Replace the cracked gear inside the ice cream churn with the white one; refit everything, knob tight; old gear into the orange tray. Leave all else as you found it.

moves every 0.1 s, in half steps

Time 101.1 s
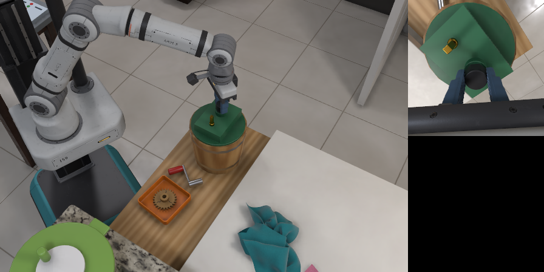C553 R512769477501600500472500596030e421695494

R500500500500622502500
R498500500500622500500
R498500500500622502500
R498500500500622502500
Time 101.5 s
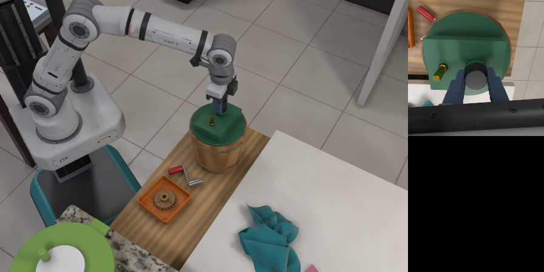C553 R512769477501600500554499584030e421695494

R498500500500620502500
R498500500500620502500
R498500500500622502500
R498500500500622502500
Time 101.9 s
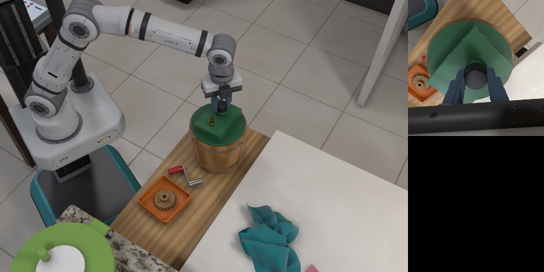C553 R512769477501600500599499516030e421695494

R498500500500622502500
R498500500500622502500
R498500500500622502500
R498500500500620502500
